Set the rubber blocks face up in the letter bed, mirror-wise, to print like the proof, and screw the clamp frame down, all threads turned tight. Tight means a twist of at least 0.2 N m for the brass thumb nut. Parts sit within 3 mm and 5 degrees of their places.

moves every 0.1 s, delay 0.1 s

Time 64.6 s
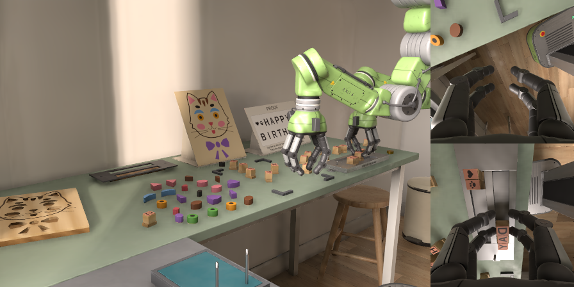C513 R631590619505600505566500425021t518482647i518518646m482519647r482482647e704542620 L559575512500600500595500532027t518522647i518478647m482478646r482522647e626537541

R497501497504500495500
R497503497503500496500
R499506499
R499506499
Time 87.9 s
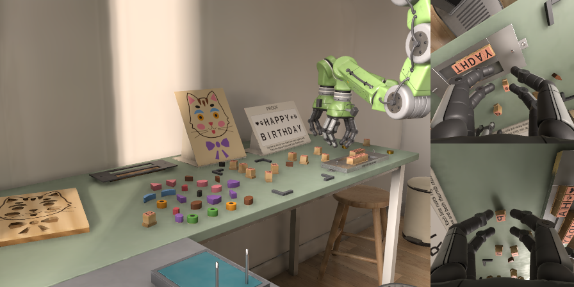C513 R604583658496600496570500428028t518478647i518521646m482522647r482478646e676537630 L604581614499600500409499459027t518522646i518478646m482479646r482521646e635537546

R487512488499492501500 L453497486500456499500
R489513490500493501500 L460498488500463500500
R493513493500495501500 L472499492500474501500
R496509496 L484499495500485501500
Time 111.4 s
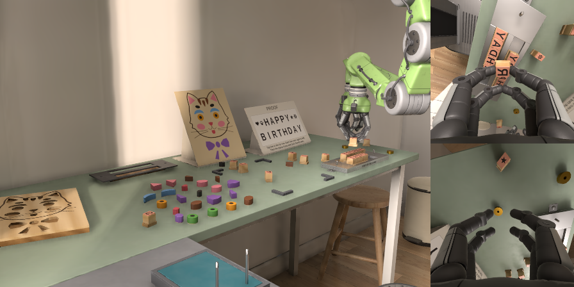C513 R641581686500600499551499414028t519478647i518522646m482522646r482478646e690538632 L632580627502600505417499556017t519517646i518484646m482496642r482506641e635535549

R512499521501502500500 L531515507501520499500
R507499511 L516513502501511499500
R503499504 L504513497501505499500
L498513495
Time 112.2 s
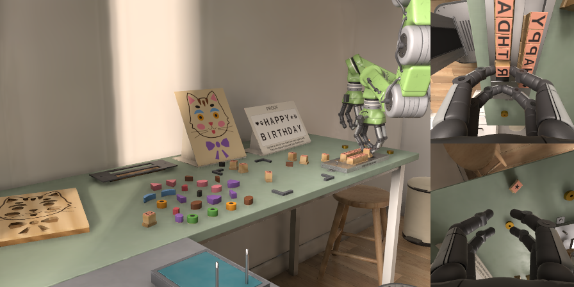C513 R645581694500600500548500412028t519478647i518522646m482522646r482478646e690537634 L642590628505600504434500576017t519517645i518484646m482496642r482506641e636537549

hold
R500499499
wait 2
R499499499
R499498498 L499500499
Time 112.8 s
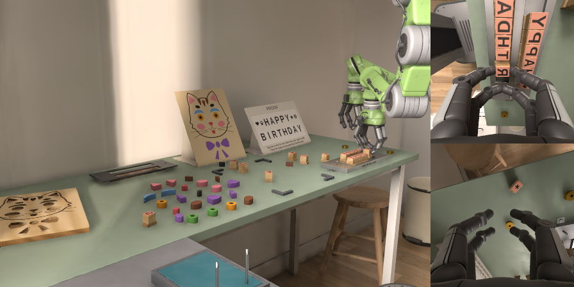C513 R645581695500600500548500412028t519478647i518522646m482522646r482478646e689537634 L642590628505600505434500575017t519517645i518484646m482496642r482506641e636537549

hold
hold
hold
R500500499 L500501498500501499500
L499502498501501499500
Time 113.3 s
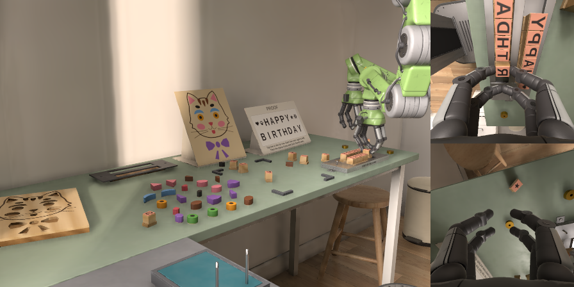C513 R645581694500600500548500412028t519478647i518522646m482522646r482478646e689537634 L642590628505600505435500576017t519517646i518484646m482496642r482506641e636537549

L499505498
L499506498
L499505497502500502500
L499503496504500503500
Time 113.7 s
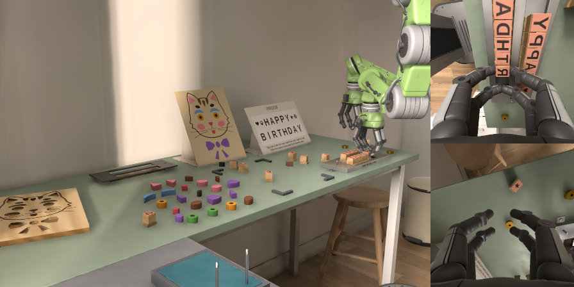C513 R645581694500600500548500412028t519478647i518522646m482522646r482478646e689537634 L642593628506600505435499576017t519517645i518484646m482496642r482506641e636538548

L499502496
hold
R500499499
hold
hold
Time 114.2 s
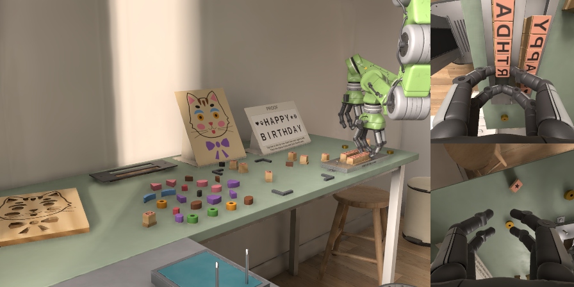C513 R645581694500600500548500412028t519478647i518522646m482522646r482478646e689537634 L641593627503600509435495576017t519517645i518483646m482496642r482506641e636538545

L500499499
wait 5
Lm500520488r500480488
Lm500519488r500481488
Lt499476489i500534483m500518489r500482489
L500500498501500501500t500488495i500517493m500508495r500492495
L500500497502500502500t500501500i500501500m500497500r500503500
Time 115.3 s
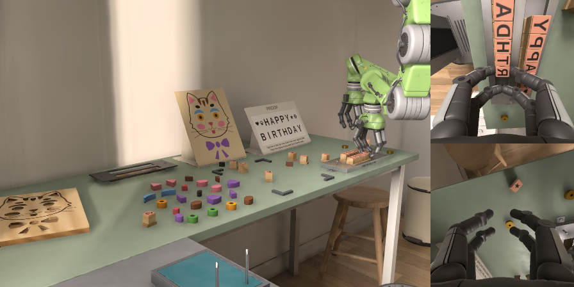C513 R645581694500600500548500412028t519478647i518522646m482522646r482478646e689537634 L641593627503600509435495576017t518517646i518483646m482496641r482506641e636538545

L500500497502500502500i500499500m500496500r500504500
L500500497t500501500i500499500m500495501r500505501
L500500498501500501500t500501500i500498500
Lt500502499m500497500
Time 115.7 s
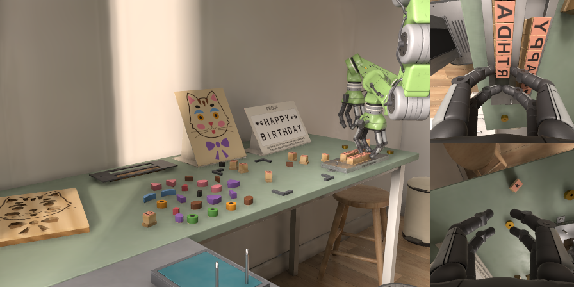C513 R645581694500600500548500412028t519478647i518522646m482522646r482478646e689537634 L641593627501599511435493576022t519519646i518481646m482492642r482509641e635538544

L501495499i500498499m500499500r500501500
L501487499t500501500i500499500
L495482499500499500500i500499500m500493503r500506502
L485482499500497500500t500500501m500490503r500508503
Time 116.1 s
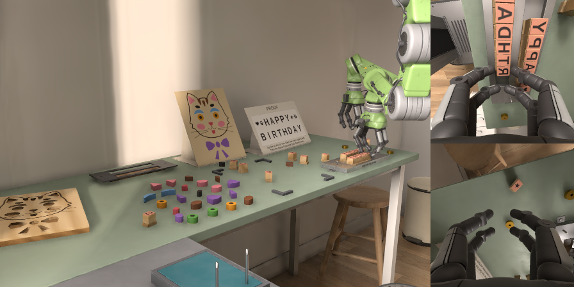C513 R645581694500600500548500412028t519478647i518522646m482522646r482478646e689537634 L641591627500599511435492576025t519521645i518480646m482490642r482511642e635538543

L471483500500495500500t500500501i500499501m500490504r500509504
L457486500499493499500r500506503
L445490500498491499500m500496502r500504502
L437492501497490499500t500501500
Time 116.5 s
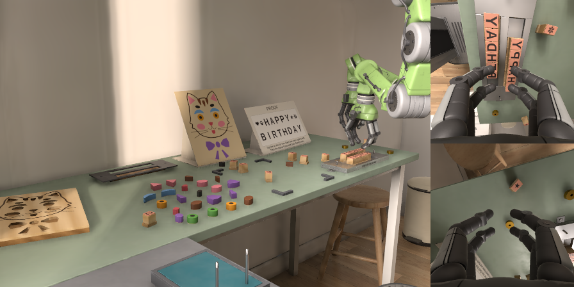C513 R645581694500600500548500412028t519478647i518522646m482522646r482478646e689537634 L627583627501599511429493570027t519521647i518478647m482479646r482520646e635536546

L434496501497489498500m500499500
L433500501497489498500
L437506501497490499500
L444511501498491500500
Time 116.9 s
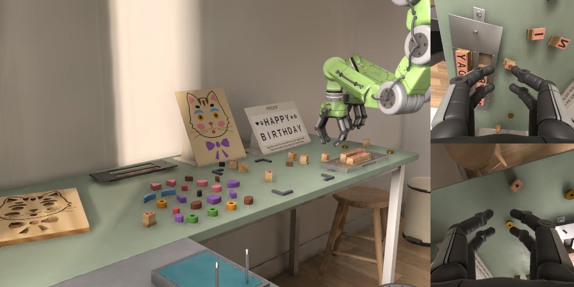C513 R645581694500600500548500412028t519478647i518522646m482522646r482478646e689537634 L600583627504600507419499559028t519522646i518478647m482478646r482522646e630534556

L458515500499493500500
L473516499500496501500
L487512499
L495505499500499501500
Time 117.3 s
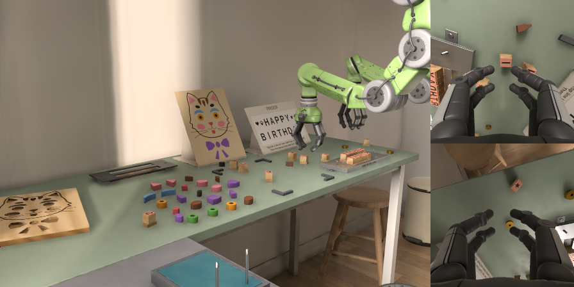C513 R645581694500600500548500413028t519478647i518522646m482522646r482478646e689537634 L585588627504600506415501552028t519522646i518478647m482478646r482522646e625535560

hold
hold
hold
L501500499
L501501499t500503500i500497499m500497500r500503500
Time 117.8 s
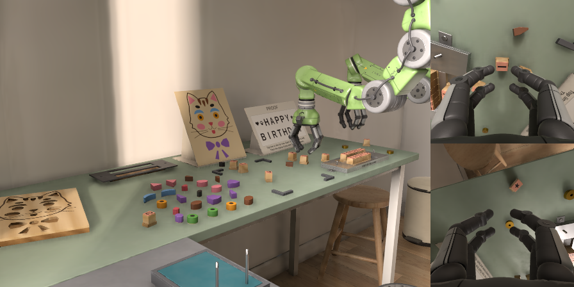C513 R645581694500600500548500412028t519478647i518522646m482522646r482478646e689537634 L583590627504600506414500551028t519522646i518478647m482478646r482522646e625535560

L502507500501501500500
L502512500i500497500
L502513499500501500500
L501510499
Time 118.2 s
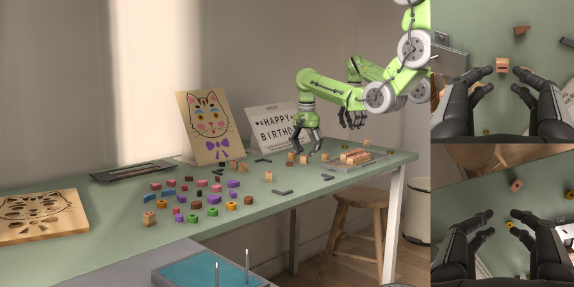C513 R645581694500600500548500412028t519478647i518522646m482522646r482478646e689537634 L584593627504600506415500552033t519525646i518476646m482476646r482524647e625536560

hold
hold
hold
Li500501500
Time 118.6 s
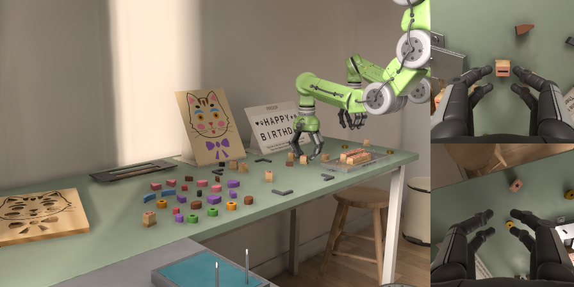C513 R645581694500600500548500412028t519478647i518522646m482522646r482478646e689537634 L584595627504600506415500552034t519525646i518475647m482475646r482525647e625536560

R502499499500498500500 Lt500494500i500507500m500506500r500494500
R504500498500496500500 Lt500489500i500512500m500511500r500488500
R506501497500493500500 Lt500493500i500505500m500505500r500494500
R508501497500490500500 Lt500493498i500511496m500511497r500489497
R509501496500488500500 Lt500485493i500524489m500521490r500480490
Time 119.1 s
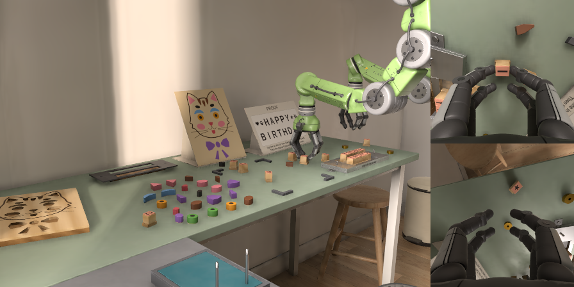C513 R647581694500600500555500416028t519478647i518522646m482522646r482478646e691537633 L584595627504600506415500552021t519518647i518481647m482483646r482517647e625536560

R510501496500487501500 L501498499t500477488i500536480m500532482r500469482
R512502496499486501500 L503488499500501500500t500476488
R512502496499486501500 L507477499500502500500t500475487i500536480m500522487r500478487
R512502496499485502500 L517469500500504500500t500475488m500522488r500478488
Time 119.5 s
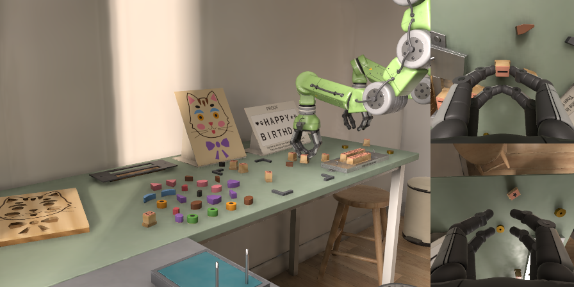C513 R651582692499600499570500429028t519478647i518522646m482522646r482478646e693537630 L585592627504600506415500553017t519517646i518483646m482495641r482505641e626535559

R512503496499484502500 L528466501500506500500
R512504496498484501500 L543470503500507500500
R512504496498485501500 L555477504500508500500
R511505496499486501500 L564486505499509500500
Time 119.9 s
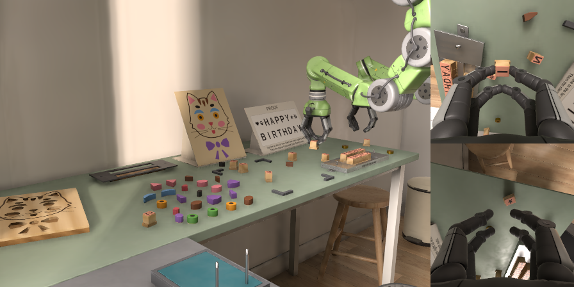C513 R655583691497600496583500444028t519478647i518522646m482522646r482478646e695537629 L595580628504600506419499559017t519516646i518483646m482495642r482505642e629534557

R509506496499487500500 L568493505499509499500
R507507497499488500500 L569500505500508499500
R506508498499489500500 L567506505500508499500
R504508498500490500500 L562512504500508499500
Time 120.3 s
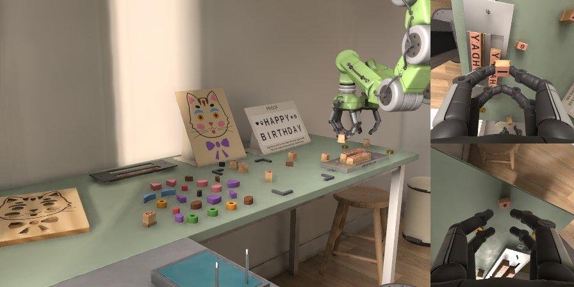C513 R659586690498600493593500463028t519478647i518522646m482522646r482478646e696537627 L626577631503600505428499569017t519516646i518483646m482495642r482505642e635534554

R503507499500492500500 L554517503500506498500
R502505498500495500500 L539518501500504498500
R501503499 L524518500500503499500
L509517498
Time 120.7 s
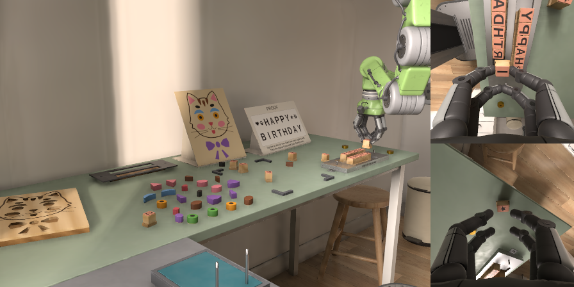C513 R660589690498600493596500472028t519478647i518522646m482522646r482478646e697538627 L644583632504600504433500575017t519516646i518483646m482495642r482505642e636536554

L500515496
L497511496
L498506497
L499503498
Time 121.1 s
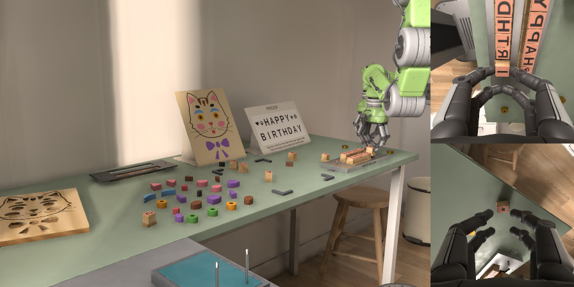C513 R660590690498600493596500473028t519478647i518522646m482522646r482478646e697538626 L646589632505600504434500576017t519516646i518483646m482495642r482505642e636537553

hold
hold
hold
R502506498500499500500t500497499i500503500m500503500r500497500 L500501499501500500500
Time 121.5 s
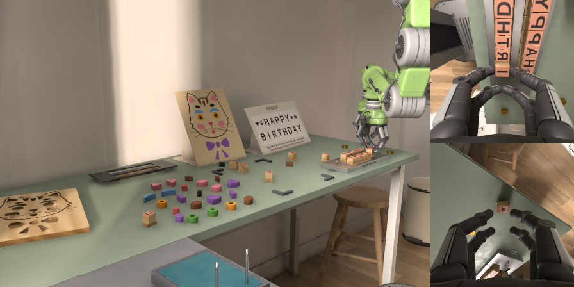C513 R660590690498600493596500473028t519478647i518522646m482522646r482478646e697538626 L646590631505600504434500576017t519516646i518483646m482495642r482505642e636538553

R503512498500498500500 L500503499
R502513499m500503500 L499505498501500499500
R501510499t500499500 L500506498501500500500
R500505499 L499506497502500502500
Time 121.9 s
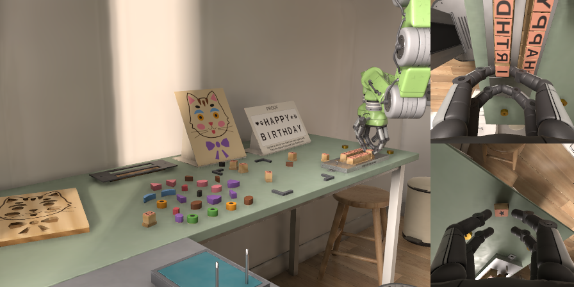C513 R661595690499600493597499474034t519475646i518524646m482525646r482475646e697539626 L646592631505600505434500576017t519516646i518483646m482495642r482505642e636538552

L499503496503500503500
L499501496503500502500
hold
hold
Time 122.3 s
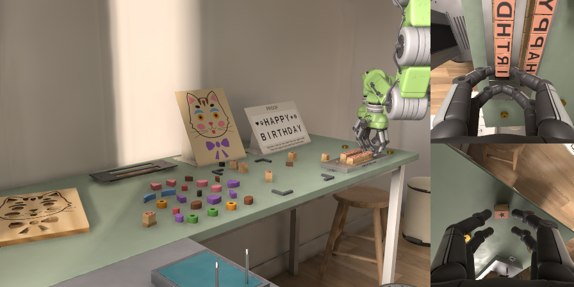C513 R661595690498600493597500474034t519475646i518524646m482525646r482475646e697539626 L645593631503600509435495575017t519516646i518483646m482495642r482505642e636539549

Rt500502500i500498500m500497500r500502500 L500500498501500501500t500481492i500529487m500517491r500483491
Rt500508500i500493500m500492500r500508500 L500500497502500502500t500493498i500510497m500506498r500494498
Rt500511500i500489500m500488500r500511500 L500499497502500502500t500501500i500499500m500499500r500501500
Rt500503500i500498500m500499500r500502500 Lt500501500
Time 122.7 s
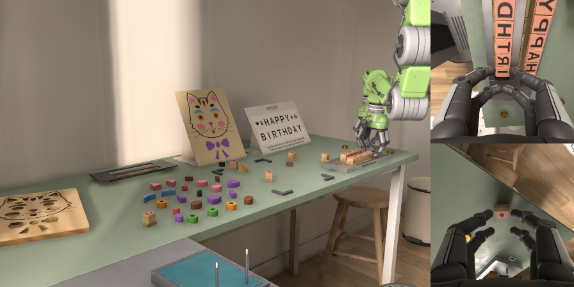C513 R661595690498600493597500474023t519481646i518519646m482519647r482481646e697539626 L645593630501599510435492575020t519518646i518482646m482494643r482506643e636539548

Rt500506498i500490497m500490497r500510497 L500500498501500500500t500501499i500498499m500499499r500501499
R500498499t500515493i500477489m500479489r500521490 L501499499501500500500t500501500i500498500m500498500r500502500
R497489499t500524488i500466481m500467481r500533482 L501492499t500502499i500497500m500498500r500502500
R493477499t500524488i500467482m500473484r500526485 L499484499m500498500r500502500
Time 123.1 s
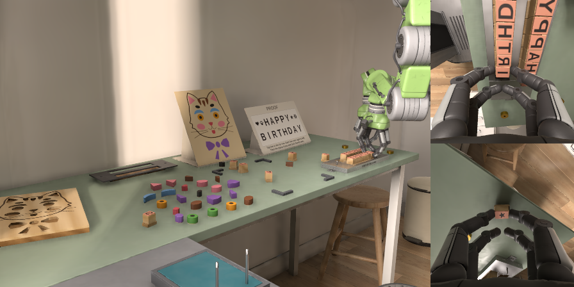C513 R661593690499600493597500474018t519483646i518517645m482505641r482494641e697539626 L645592630500599511435492575024t519520646i518480646m482492642r482508642e636539547

R487468497t499525488i500466482m500478488r500522488 L491481498500499500500t500501500i500499500m500494501r500505501
R481466495500501500500r500521488 L481482496500498500500m500491503r500509503
R473470491500502500500 L467483494500496500500m500490503r500510503
R468476486500503500500 L454485492500494501500m500492503r500508503
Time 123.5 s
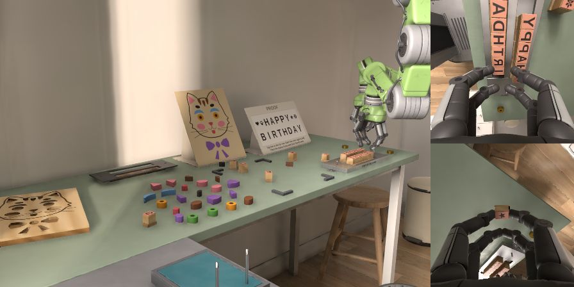C513 R653580688498600494596500473018t518483645i518517645m482505641r482495642e694535629 L638585629500599512432492573026t519521646i518479646m482484645r482516645e636537546

R465483480500504500500 L444486491499493501500t500501501i500499501m500494502r500505502
R463488476499505501500 L437488490498492500500i500499500r500503501
R463492470499506501500 L433491490498492500500
R464495465500507500500 L432493490498491501500r500502500
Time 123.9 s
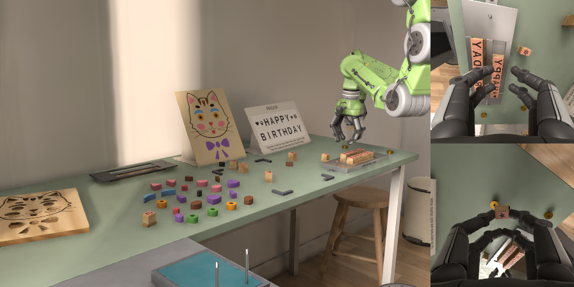C513 R637575678498600494594500466018t518483645i518517645m482505642r482495642e691534629 L612580625500599510425493566028t519522647i518478646m482479647r482521646e635535547

R467498459500509500500 L432494490497490501500r500501500
R470499455499510501500 L432495489497490501500
R473501451499511501500 L432496489497490501500
R475502448499511501500 L431497490497490501500
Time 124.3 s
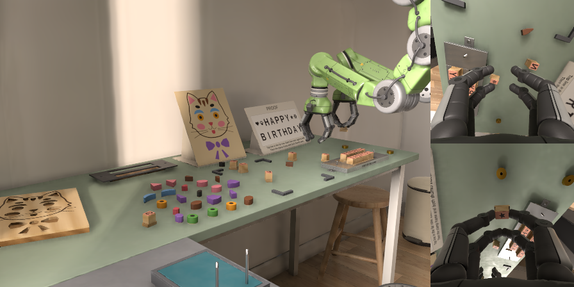C513 R626575662497600494589500455017t518483645i518517645m482505642r482495642e689536627 L587578621500600507417496556028t519522647i518478646m482479647r482522646e630534553

R478502447499512501500 L431499490497490500500
R480503447499512500500 L431501490497490500500
R483505447499512500500 L431502490497490501500
R484507449499511501500 L431504489497491501500
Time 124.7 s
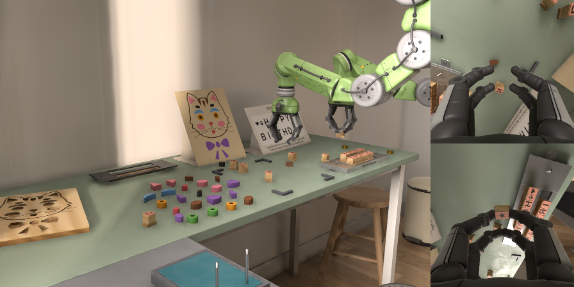C513 R616576640497600495580500441017t518483645i518517645m482505642r482495642e689538623 L559578616501600503410499544028t519522647i518478646m482478647r482522646e617530563

R487509453499511501500 L433507489498492501500
R488510458499510500500 L436509491499492501500
R490513465499508500500t501524488i499466482 L443513492500493501500
R492515472499507501500i499466482 L452516493500495502500
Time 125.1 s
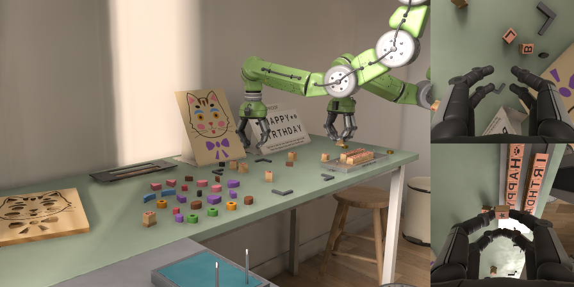C513 R611580621496600496571500429017t518483645i518517645m482505642r482495642e687541620 L531582612501600500406501533028t519522647i518478646m482478647r482522646e598524570

R496514482499505501500i498466482 L467518495500496502500
R499511491500503501500i498466482 L481516497
R502511498i498466482 L492510499
R505513502i498466482
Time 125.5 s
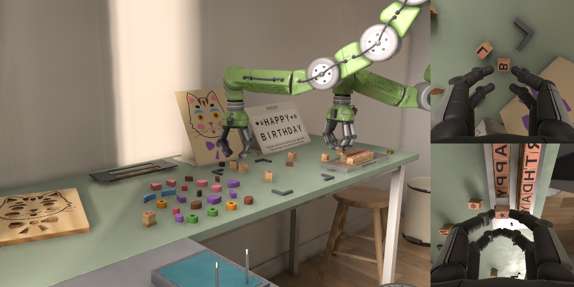C513 R609586615495600496566500425017t519483645i518517645m482505642r482495642e687542619 L518590610501600499404501529028t519522647i518478646m482478647r482522646e585519573

R506511503i498466482
R504506502i498466482
Ri498466482
Ri498466482
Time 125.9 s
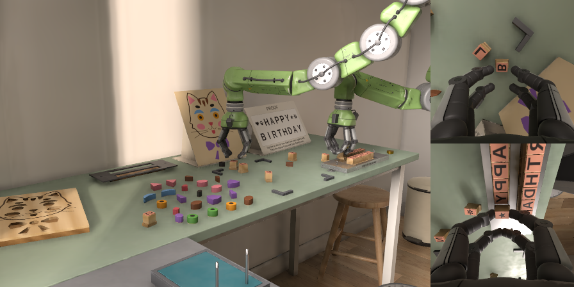C513 R610590615495600496566500425017t519483645i518517645m482505642r482495642e689543619 L518590610500600500404500529028t519522647i518478646m482478647r482522646e585519573

Ri498466482
R501500500i499466482
Ri499466482
Ri499466482
R502499501i499466482 L502498501
R502500501i499466482
Ri499466482
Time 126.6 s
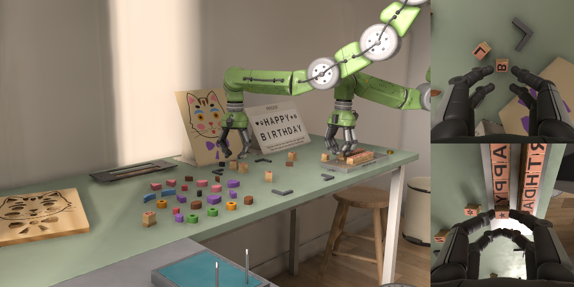C513 R610590616495600496566500425017t519483645i518517645m482505642r482495642e689543619 L518590610500600500404500529028t519522647i518478646m482478647r482522646e585519573

Ri499466482
Ri499466482
Ri499466482
R502500500i499466482 L502503500t500503499i500497500m500497500r500503500
R502501501500499500500i499466482 L502509500
R502504501i499466482 L503513500t500502500m500497500
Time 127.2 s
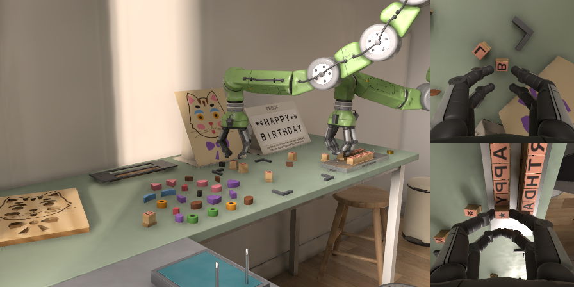C513 R610590616495600496566500425017t519483645i518517645m482505642r482495642e690543619 L518591610500600500404500529031t519523647i518477646m482477647r482523646e585519573

R502506501i499466482 L502511500
R502506501499500499500i499466482 L501507500
R503504503497500498500i499466482
R502502503497500498500i499466482
